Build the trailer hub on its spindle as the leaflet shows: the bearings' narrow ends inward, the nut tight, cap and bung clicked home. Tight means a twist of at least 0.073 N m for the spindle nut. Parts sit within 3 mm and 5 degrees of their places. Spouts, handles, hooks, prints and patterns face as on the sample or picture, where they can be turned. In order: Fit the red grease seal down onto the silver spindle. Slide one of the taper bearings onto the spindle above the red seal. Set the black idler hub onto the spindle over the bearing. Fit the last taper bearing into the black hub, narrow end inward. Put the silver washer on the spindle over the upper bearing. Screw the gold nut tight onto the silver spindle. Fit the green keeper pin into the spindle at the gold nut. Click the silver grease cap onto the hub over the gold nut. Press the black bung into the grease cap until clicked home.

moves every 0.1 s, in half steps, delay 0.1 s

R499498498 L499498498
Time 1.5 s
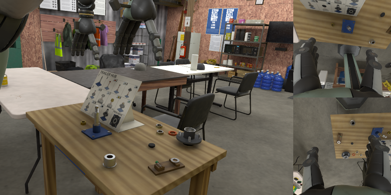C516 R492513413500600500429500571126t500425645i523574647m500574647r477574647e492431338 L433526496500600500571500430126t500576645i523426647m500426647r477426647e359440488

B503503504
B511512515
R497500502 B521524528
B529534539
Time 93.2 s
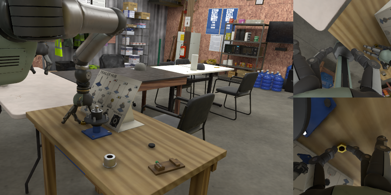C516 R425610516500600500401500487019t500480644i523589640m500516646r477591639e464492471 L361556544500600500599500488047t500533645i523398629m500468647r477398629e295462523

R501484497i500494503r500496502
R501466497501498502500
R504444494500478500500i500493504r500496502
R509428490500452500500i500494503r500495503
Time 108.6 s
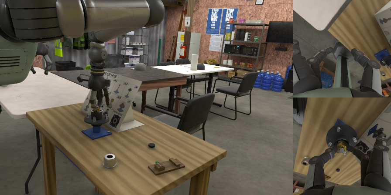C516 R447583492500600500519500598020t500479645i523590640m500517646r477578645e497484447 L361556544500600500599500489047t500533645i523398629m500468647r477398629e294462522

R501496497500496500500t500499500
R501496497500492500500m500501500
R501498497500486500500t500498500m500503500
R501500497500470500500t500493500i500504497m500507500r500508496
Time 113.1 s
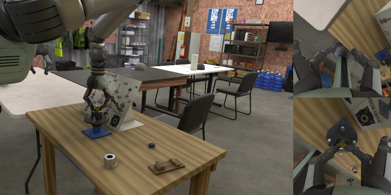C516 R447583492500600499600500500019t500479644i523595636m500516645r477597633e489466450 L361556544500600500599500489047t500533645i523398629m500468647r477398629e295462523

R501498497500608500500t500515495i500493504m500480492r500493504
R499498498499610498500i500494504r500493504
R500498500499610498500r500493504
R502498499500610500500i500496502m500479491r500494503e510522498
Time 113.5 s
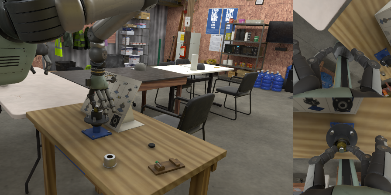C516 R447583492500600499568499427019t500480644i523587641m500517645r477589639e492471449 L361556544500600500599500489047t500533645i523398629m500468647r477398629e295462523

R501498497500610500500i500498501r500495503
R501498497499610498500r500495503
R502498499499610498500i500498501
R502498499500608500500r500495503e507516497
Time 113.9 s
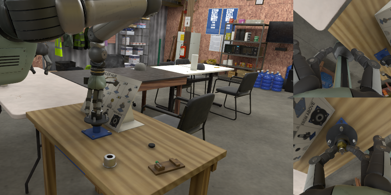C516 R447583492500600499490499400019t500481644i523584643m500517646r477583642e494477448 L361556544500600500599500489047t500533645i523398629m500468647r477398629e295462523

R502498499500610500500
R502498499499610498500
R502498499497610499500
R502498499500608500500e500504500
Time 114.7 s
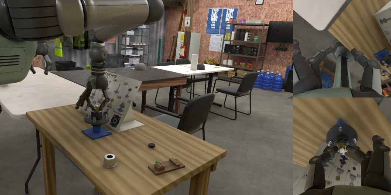C516 R447583492499600499402500518019t500481644i523582644m500518646r477578645e497482447 L361556544500600500599500489047t500533645i523398629m500468647r477398629e295462523

R502496499499612498500
R502496499500610500500e504510498
R502498499500610500500e498494501
R502498499500606500500
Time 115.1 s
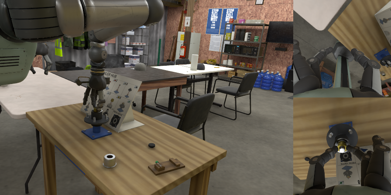C516 R447583492500600499448500585019t500481644i523582644m500517646r477578645e497483447 L361556544500600500599500489047t500533645i523398629m500468647r477398629e295462523

R502496499499592498500e499508503
R502496499500572500500
R502498499500540500500
hold
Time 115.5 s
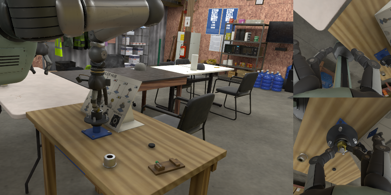C516 R447583492500600500514500599019t500480645i523582644m500517646r477578645e497484447 L361556544500600500599500489047t500533645i523398629m500468647r477398629e295462523

hold
R501498497500500500500
hold
hold
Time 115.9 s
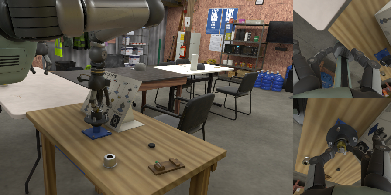C516 R447583492500600499520501598019t500480645i523582644m500517646r477578645e497484447 L361556544500600500599500489047t500533645i523398629m500468647r477398629e295462523

hold
R501496497502496499500t500512495i500499500m500482492
R502496499t500505498m500492497
R502496499500496500500t500499500i500501500m500500501
R501496497500494500500i500501500m500501500
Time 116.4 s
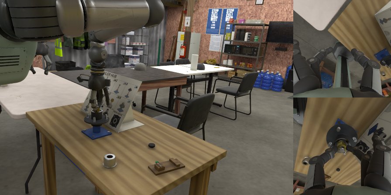C516 R447583492500600500519500598020t500480645i523581644m500517646r477578645e497484447 L361556544500600500599500489047t500533645i523398629m500468647r477398629e295462523

R501496497500490500500m500501500
R501498497500484500500t500500499m500501499
R501498497502470499500t500498500m500502500
R499498498503450501500t500494500i500505497m500506500r500506497
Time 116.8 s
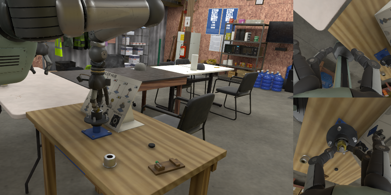C516 R447582492500600500512500599023t500478645i523582644m500519646r477578645e497483447 L361556544500600500599500489047t500533645i523398629m500468647r477398629e295462523

R499498498501420502500t500493500i500511493m500506500r500514492
R501500497500396500500t500493500i500512492m500505500r500516491e490480507
R499500498500386500500t500498500i500512492m500503500r500515490
R500498496502386499500i500511491r500512491
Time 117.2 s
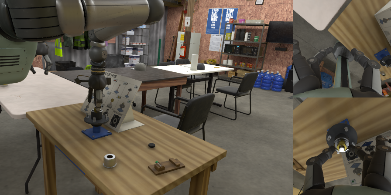C516 R447582492500600500456500590035t500472645i523590639m500524646r477589639e496481448 L361556544500600500599500489047t500533645i523398629m500468647r477398629e295462523

R500498496503384501500i500508493r500509493e490476502
R501498497501384502500i500504496
R501498497500384500500
R501498497502384499500i500506494e485476506
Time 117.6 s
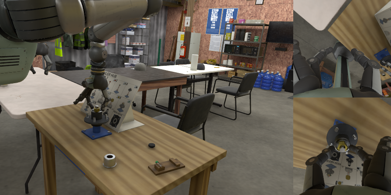C516 R447582492499600500403499524037t500471645i523598633m500526646r477602630e494475448 L361556544500600500599500489047t500533645i523398629m500468647r477398629e295462523

R499500498502384499500
R499498498500382500500
R500498496500384500500i500504496e486474504
R501498497501384502500
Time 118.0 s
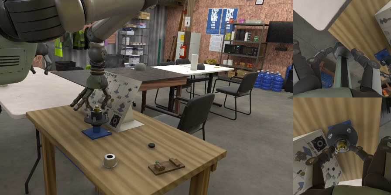C516 R447582492500600499420500440037t500472645i523599632m500526646r477602630e491471449 L361556544500600500599500489047t500533645i523398629m500468647r477398629e295462523

R501500497501386502500
R501500497503384501500e481476506
R501498497502384499500
R501498497502384499500i500504496
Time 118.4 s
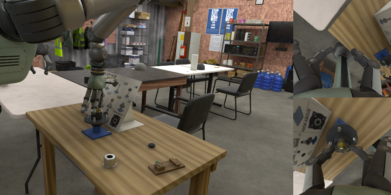C516 R447583492500600500496500400037t500472645i523598633m500526646r477602630e488465450 L361556544500600500599500489047t500533645i523398629m500468647r477398629e295462523

R501498497501382502500e498498501
R501498497501384502500
R502498499500384500500e501504502
R499498498502382499500i500504496
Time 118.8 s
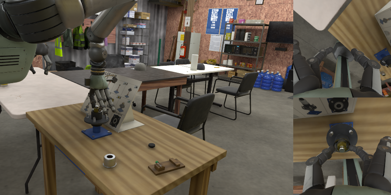C516 R447582492500600500574500433037t500472645i523598633m500526646r477602630e486462451 L361556544500600500599500489047t500533645i523398629m500468647r477398629e295462523

R499500498503382501500e503510501
R501498497501388502500e504508500
R501498497500406500500e508512499
R501498497502428499500i500504496
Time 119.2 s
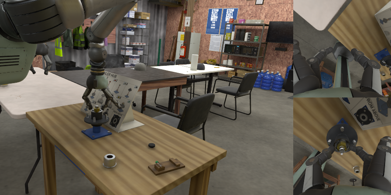C516 R447582492500600500599500515037t500472645i523598633m500526646r477602630e486463451 L361556544500600500599500489047t500533645i523398629m500468647r477398629e295462523

R501500497500460500500
R501498497500484500500
hold
Ri500504496
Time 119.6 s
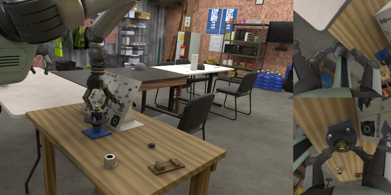C516 R447582492500600500587500549037t500472645i523598633m500526646r477602630e486463450 L361556544500600500599500489047t500533645i523398629m500468647r477398629e295462523

Rt500502500i500505496m500499500
R499500498500502500500t500505500m500496500
R499500498500504500500t500508500m500492500
R499500498500508500500t500511500m500490500
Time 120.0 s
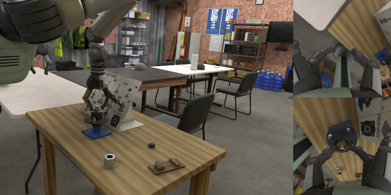C516 R447582492500600500588500548032t500474645i523600631m500524646r477602630e486463451 L361556544500600500599500489047t500533645i523398629m500468647r477398629e295462523

R499500498500512500500t500504499m500495499
R501500497500524500500t500509497i500498501m500488496r500497502
R501500497500540500500t500513494i500495504m500479491r500494505
R501498497502572499500t500515494i500493506m500478490r500494505
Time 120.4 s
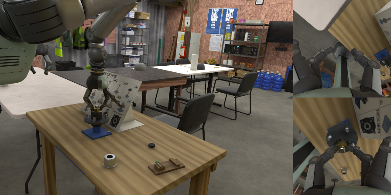C516 R447583492500600499594500534021t500480644i523599632m500518646r477600631e487464451 L361556544500600500599500489047t500533645i523398629m500468647r477398629e295462523

R501498497502600499500t500515495i500494505m500478491r500494505
R499498498500614500500i500496503r500494505
R499498498500614500500i500496503r500493505
R501498497500614500500r500494504e510520498
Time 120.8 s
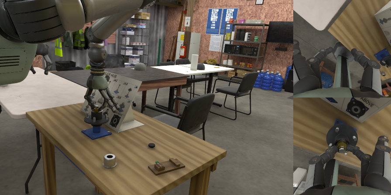C516 R447583492500600500592500461019t500481644i523592638m500517646r477594637e490469450 L361556544500600500599500489047t500533645i523398629m500468647r477398629e295462523

R501498497500614500500
R499498498500616500500r500496502
R499498498500614500500m500478490r500496502
R499498498500614500500i500499500r500496502e505524502
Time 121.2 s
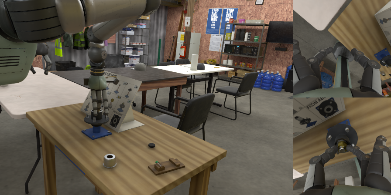C516 R447583492500600500528500404019t500481644i523590640m500517646r477587641e493474449 L361556544500600500599500489047t500533645i523398629m500468647r477398629e295462523

R499498498499616498500r500495503
R499498498500616500500
R499498498500614500500i500496502r500496502e509520496
R499498498500616500500i500494503r500498501
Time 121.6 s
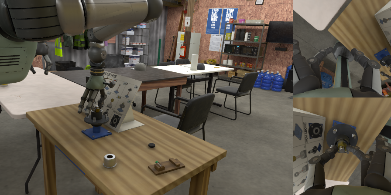C516 R447583492501600500444500417019t500481644i523588640m500517646r477582644e495480448 L361556544500600500599500489047t500533645i523398629m500468647r477398629e295462523

R500496500500616500500e497506503
R500496500500614500500i500494503r500499500e493496505
R500498500500614500500
R500496500500614500500i500495502e500504500
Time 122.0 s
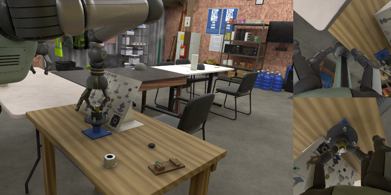C516 R447583492501600500401501490019t500481644i523581644m500517646r477580644e496481448 L361556544500600500599500489047t500533645i523398629m500468647r477398629e295462523

R500496500500612500500t500514494r500498501e494490502
R500496500500594500500
R500496500500570500500
R500496500500560500500e504506498
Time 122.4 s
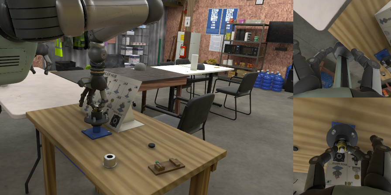C516 R447583492500600499421501561019t500481645i523577645m500517646r477578645e496482448 L361556544500600500599500489047t500533645i523398629m500468647r477398629e295462523

R500496500500558500500e498488501
R502496499500558500500e494482502
R502496499500558500500
R502496499500558500500
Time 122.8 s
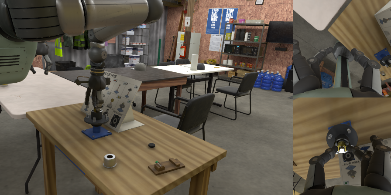C516 R447583492500600499455501589019t500481644i523577645m500517646r477578645e496481448 L361556544500600500599500489047t500533645i523398629m500468647r477398629e295462523

R502496499502558499500
R502496499502558499500e500506500
R502496499500556500500
R502496499500548500500
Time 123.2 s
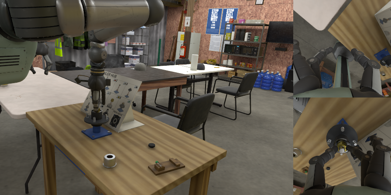C516 R447583492500600500497500600019t500480645i523577645m500517646r477578645e497483448 L361556544500600500599500489047t500533645i523398629m500468647r477398629e295462523

R502496499500538500500
R501496497500522500500
hold
hold
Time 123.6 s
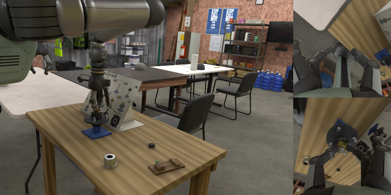C516 R447583492500600500521500598019t500480645i523577645m500517646r477578645e497485447 L361556544500600500599500489047t500533645i523398629m500468647r477398629e295462523

R501498497
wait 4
Rt500514495m500481492
R501496497t500506498m500491497
Rt500499500m500500501
Rm500501500
Rt500499500
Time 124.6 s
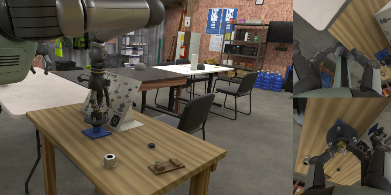C516 R447583492500600500520500598021t500479645i523577645m500518647r477578645e497485447 L361556544500600500599500489047t500533645i523398629m500468647r477398629e295462523

Rm500501499
Rt500498499m500501499
Rt500494500i500505498m500506500r500505498
Rt500493500i500515492m500507500r500514492
Rt500495501i500517491m500506501r500517489
Rt500498500i500516490r500516489
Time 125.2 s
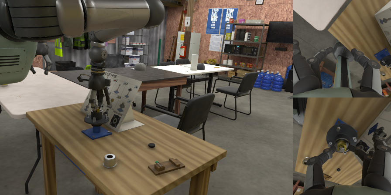C516 R447583492500600500521500598033t500473645i523586641m500524646r477586642e497484447 L361556544500600500599500489047t500533645i523398629m500468647r477398629e295462523

R499498498t500499500i500512491r500512491
R499496498500498500500i500506495
R501496497500496500500r500505496
R501498497500494500500i500504496
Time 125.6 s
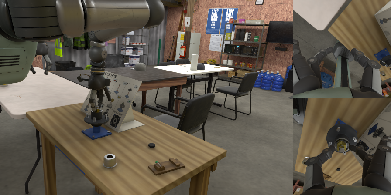C516 R447582492500600500519500598036t500472645i523598633m500526647r477600631e497484447 L361556544500600500599500489047t500533645i523398629m500468647r477398629e295462523

R501500497500492500500r500502498
R499500498500486500500i500504496
R499498498502472499500i500502498r500501499
R499498498502454499500
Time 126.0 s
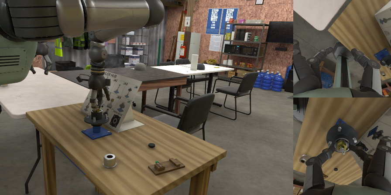C516 R447582492500600500510500599036t500472645i523598634m500526647r477602629e497484447 L361556544500600500599500489047t500533645i523398629m500468647r477398629e295462523

R501498497500440500500
R501498497501432502500i500503498e493486503
R501498497501430502500
R499498498500430500500i500504497
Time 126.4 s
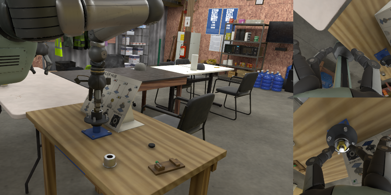C516 R447582492500600500464500593036t500472645i523597634m500526647r477603629e496482448 L361556544500600500599500489047t500533645i523398629m500468647r477398629e295462523

R499498498500440500500i500505496
R499498498502456499500
R501498497502474499500
hold
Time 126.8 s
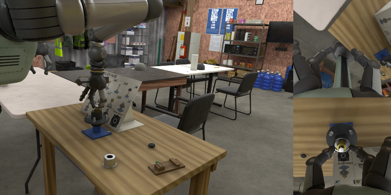C516 R446582492500600500430500572036t500472645i523602630m500526647r477603629e495480448 L361556544500600500599500489047t500533645i523398629m500468647r477398629e295462523

hold
R500500496t500502500m500498500
R500500496500504500500t500505500m500495500
R500500496t500508500m500491500
R499500498500504500500t500511500m500495500
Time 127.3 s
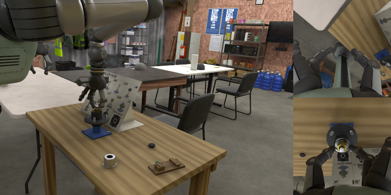C516 R447582492500600500430500571033t500473645i523603629m500524647r477603629e496480448 L361556544500600500599500489047t500533645i523398629m500468647r477398629e295462523

R499500498t500505500m500495500
R501500497501504502500m500495500
R499500498501506502500t500508497i500498502m500486495r500498502
R499500498500510500500t500517492i500495504m500473487r500496504
